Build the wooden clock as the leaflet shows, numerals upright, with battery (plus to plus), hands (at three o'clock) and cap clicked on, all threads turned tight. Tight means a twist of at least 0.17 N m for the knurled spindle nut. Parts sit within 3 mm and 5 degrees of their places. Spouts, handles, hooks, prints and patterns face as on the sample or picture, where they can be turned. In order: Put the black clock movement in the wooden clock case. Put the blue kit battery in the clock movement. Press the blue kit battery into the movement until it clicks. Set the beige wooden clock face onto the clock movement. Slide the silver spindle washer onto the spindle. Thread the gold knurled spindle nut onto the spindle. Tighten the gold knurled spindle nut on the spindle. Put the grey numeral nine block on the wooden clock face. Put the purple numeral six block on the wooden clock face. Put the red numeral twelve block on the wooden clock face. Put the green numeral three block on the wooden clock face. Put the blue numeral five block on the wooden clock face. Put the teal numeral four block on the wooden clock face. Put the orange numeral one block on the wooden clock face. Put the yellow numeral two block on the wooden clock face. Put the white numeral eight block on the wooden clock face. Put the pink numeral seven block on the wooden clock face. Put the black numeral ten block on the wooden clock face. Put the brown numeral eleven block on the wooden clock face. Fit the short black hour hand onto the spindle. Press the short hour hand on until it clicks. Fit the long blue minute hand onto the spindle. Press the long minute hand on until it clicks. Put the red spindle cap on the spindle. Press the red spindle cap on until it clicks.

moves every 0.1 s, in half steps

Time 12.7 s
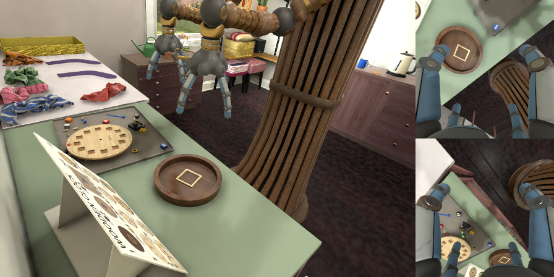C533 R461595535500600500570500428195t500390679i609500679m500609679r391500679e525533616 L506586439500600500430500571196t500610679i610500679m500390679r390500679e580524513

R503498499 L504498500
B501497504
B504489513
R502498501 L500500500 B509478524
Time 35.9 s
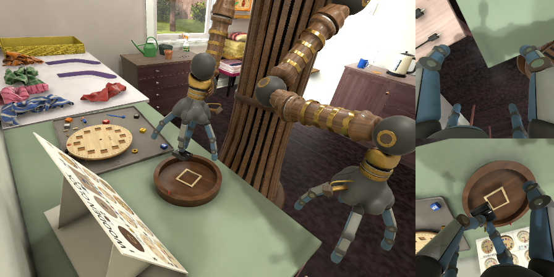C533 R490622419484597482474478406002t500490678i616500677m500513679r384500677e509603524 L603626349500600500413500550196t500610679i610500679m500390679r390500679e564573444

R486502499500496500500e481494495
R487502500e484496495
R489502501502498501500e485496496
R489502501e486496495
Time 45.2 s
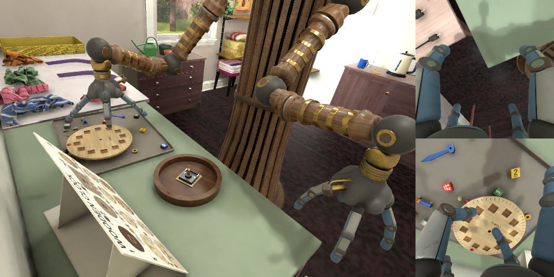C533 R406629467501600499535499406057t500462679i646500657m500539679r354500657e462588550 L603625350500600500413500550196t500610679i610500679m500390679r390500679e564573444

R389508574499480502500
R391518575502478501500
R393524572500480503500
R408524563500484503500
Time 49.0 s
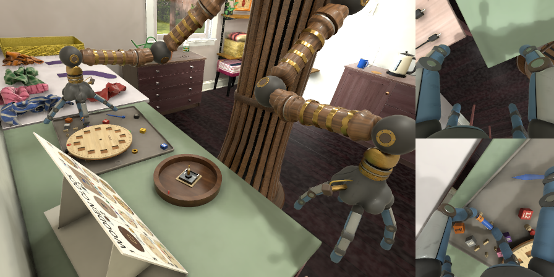C533 R369646492500600500558500419053t500464679i646500657m500537679r354500657e449578560 L603625350500600500413500550196t500610679i610500679m500390679r390500679e564573444

Rt500504500m500495500
Rt500504500m500495500
Rt500504500m500495500
Rt500504500m500495500
Rt500502499i499500501m500496498r501500501
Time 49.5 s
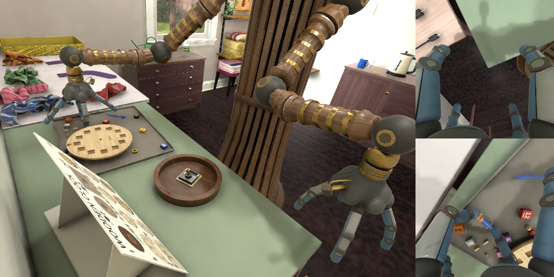C533 R369645492500600500558500419044t500468679i646500657m500532680r354500657e449578560 L603625350500600500413500550196t500610679i610500679m500390679r390500679e564573444

Rt500505497i494500505m500490495r506500505
Rt500509495i493500506m500485492r507500506
Rt500510495i492500506r508500506
Ri492500506m500487494r508500506
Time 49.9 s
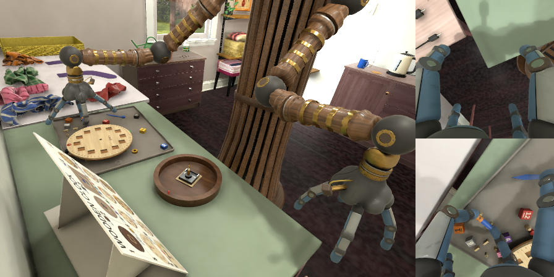C533 R369646492500600500558500419042t500468678i639500663m500530678r360500663e449578560 L603625350500600500413500550196t500610679i610500679m500390679r390500679e564573444

Rt500510496i492500506r508500506
Ri492500505r508500505
Ri492500505r508500505
Ri492500505r508500505
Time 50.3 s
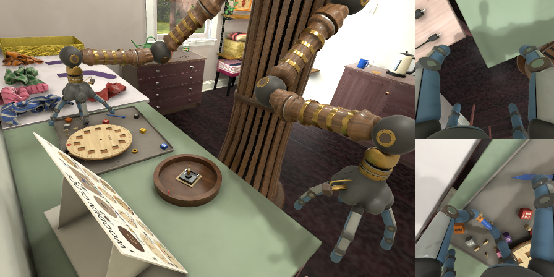C533 R369645492500600500558500419042t500468678i629500670m500530678r371500670e449578560 L603625350500600500413500550196t500610679i610500679m500390679r390500679e564573444

R502494501i492500505r508500505
R503488500i491500505r509500505
R511476499499498502500
R525458494i495500503r506500503
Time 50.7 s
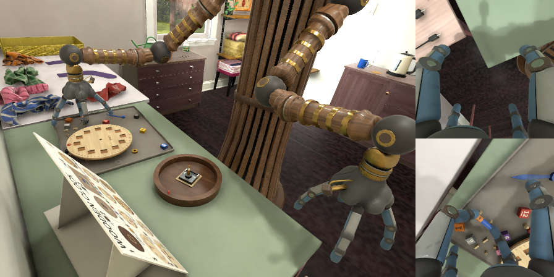C533 R370643492500600500559500419042t500468678i620500675m500530678r380500675e449578560 L603625350500600500413500550196t500610679i610500679m500390679r390500679e564573444

R552450485500496500500i496500502r504500502
R581454474501494498500
R603468466501492498500
R616484459501490498500
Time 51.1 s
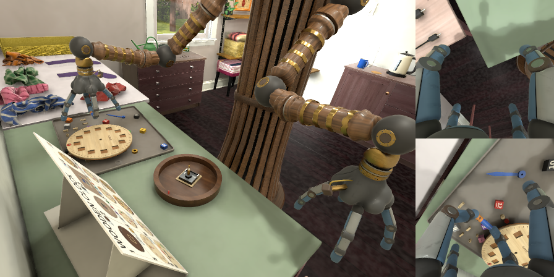C533 R385634486499600499562500421042t500468678i616500677m500530678r383500677e456584561 L603625350500600500413500550196t500610679i610500679m500390679r390500679e564573444

R622494453501488498500e549534490
R622498451501490498500e547532486
R622500448501490498500e547530478
R621500445500488497500e544526473
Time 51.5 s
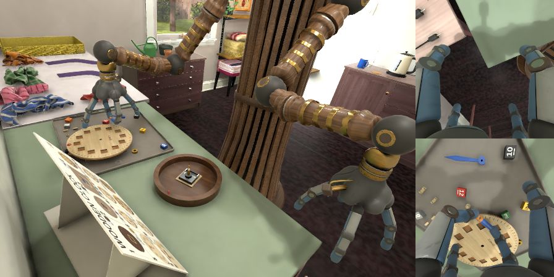C533 R412633475499600500568500427042t500468678i616500677m500530678r384500677e469592559 L603625350500600500413500550196t500610679i610500679m500390679r390500679e564573444

R618498443500490497500e538522471
R615500440501490498500e532518469
R614500439501490498500e527512465
R610498436500490500500e521508463
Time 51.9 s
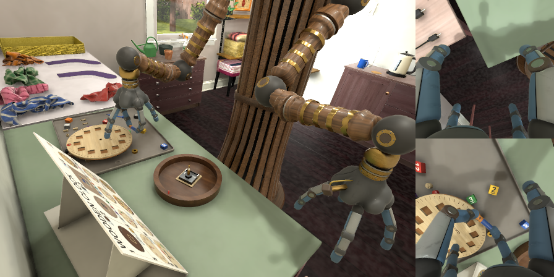C533 R437633462500600500573500432042t500468678i616500677m500530678r384500677e477597552 L603625350500600500413500550196t500610679i610500679m500390679r390500679e564573444

R610498434498488499500e514504460
R608498432498490499500e506500457
R607500428500490500500t500511495m499488495r501500500
R605500427500490500500
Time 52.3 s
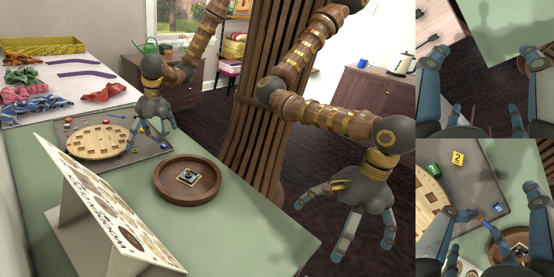C533 R461633446499600500579501438042t500468678i616500677m500530678r384500677e480597543 L603625350500600500413500550196t500610679i610500679m500390679r390500679e564573445

R602500425498490499500
R600502421498490499500
R598504419498490499500
R595508417497490498500
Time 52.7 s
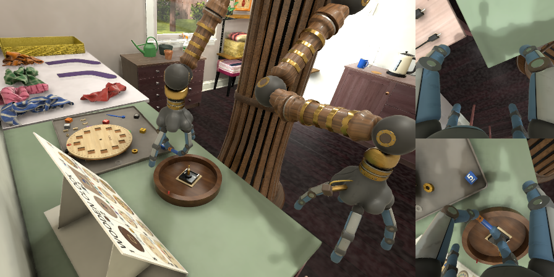C533 R484634428499600501583501444042t500468678i616500677m500530678r385500677e479594527 L603626349500600500413500550196t500610679i610500679m500390679r390500679e564573445

R586508422497490498500
R569506434497492498500
R548504454497494498500
R525502474e495486474
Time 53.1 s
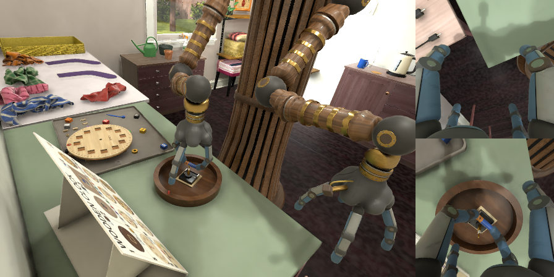C533 R500636413500600501586501450042t500468678i616500677m500530678r385500677e479589512 L603626349500600500413500550196t500610679i610500679m500390679r390500679e564573445

R507500491
R500498500497500500500
R499498502
hold
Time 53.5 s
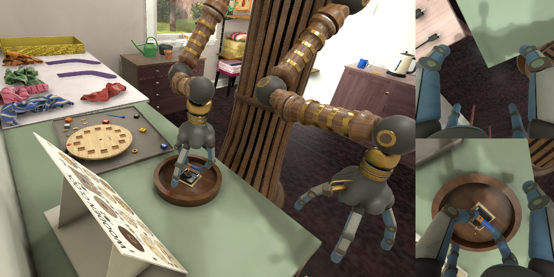C533 R501636412500600500587500450042t500468678i616500677m500530678r385500677e479589511 L603626350500600500413500550196t500610679i610500679m500390679r390500679e564573445

Rm501488495
hold
hold
R496500505
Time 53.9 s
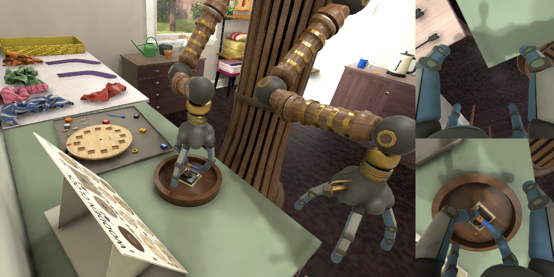C533 R501636412500600500587500450042t500469678i616500677m501531678r385500677e479589511 L603626349500600500413500550196t500610679i610500679m500390679r390500679e564573445

hold
hold
hold
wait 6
R500502503
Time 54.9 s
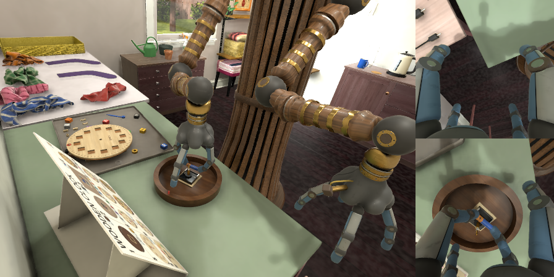C533 R501637412500600500587500450042t500469678i616500677m501531678r385500677e479589512 L603626349500600500413500550196t500610679i610500679m500390679r390500679e564573445

R500506503500502500500
R500510503
R500512503
R500514503
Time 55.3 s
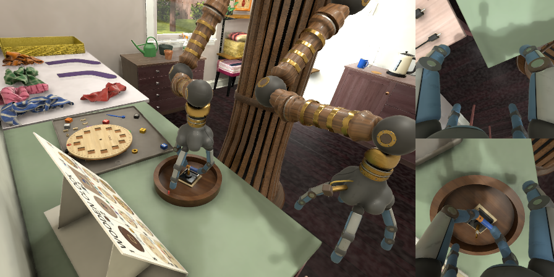C533 R500639412500600500586500449042t500469678i616500677m501531678r385500677e479589513 L603626349500600500413500550196t500610679i610500679m500390679r390500679e564573445

R500512503
R502510501
R502506501
Rm499487495
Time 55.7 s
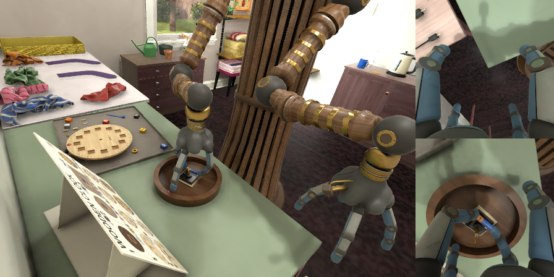C533 R501642412500600500586500449042t500469678i616500677m501531678r385500677e480590513 L603626349500600500413500550196t500610679i610500679m500390679r390500679e564573445

hold
hold
Rt500505498m500493497
R500496503t500499500m501500500
Rt500499500m501501500
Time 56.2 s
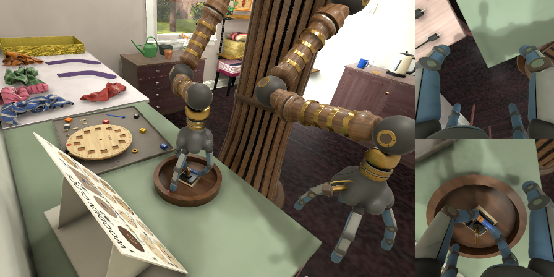C533 R500641412500600500586500449044t500468678i616500677m500532679r385500677e480590513 L603626349500600500413500550196t500610679i610500679m500390679r390500679e564573445

R499494502t500498500m500501500
R499486502t500498500m500502500
R502478501t500498500
R502484501i507500496m500503500r493500497
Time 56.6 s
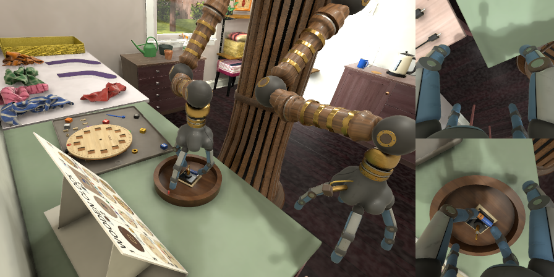C533 R500639412500600500586500449048t500465679i616500677m501534679r385500677e479589513 L603626349500600500413500550196t500610679i610500679m500390679r390500679e564573445

Ri517500491r481500490
R500498503t500499500i523500486r480500488
Rr481500487
Rt500510502i510500492m499493501
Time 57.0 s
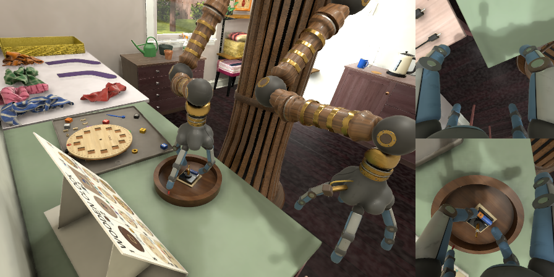C533 R500638412500600500586500449051t500464679i637500665m501536679r365500666e479589512 L603626349500600500413500550196t500610679i610500679m500390679r390500679e564573445

Rt500510502
Rt500510502i502500498m499493501
Rt500513498m500493500
Rt500511498m500493500
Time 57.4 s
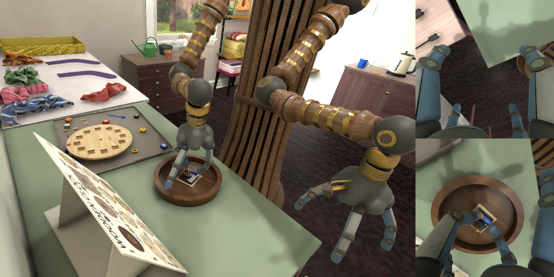C533 R500638412500600500586500449031t500477681i641500662m500528681r359500661e479589512 L603626349500600500413500550196t500610679i610500679m500390679r390500679e564573445

Rm500493500
Rm500492500
Rm500491498
Rm500492498
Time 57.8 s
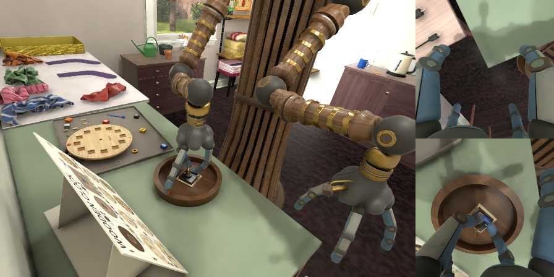C533 R500638412500600500586500449014t500485679i641500661m500519680r359500661e479589512 L603626349500600500413500550196t500610679i610500679m500390679r390500679e564573445

hold
hold
R499502502
R499506502m500501500
